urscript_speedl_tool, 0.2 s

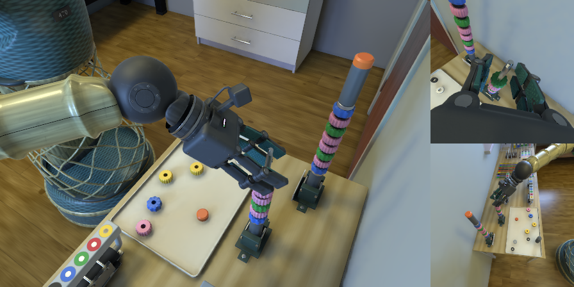R 79 389 287, 77 64 -8, -10 -1 -100, 48. Camera 663, -1 75 66, 100 2 0

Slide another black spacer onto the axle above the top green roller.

speedl(in_tool([-0.104, -0.027, -0.098, 0.01, -0.11, 0.02]), a=5)
rq_move(165)
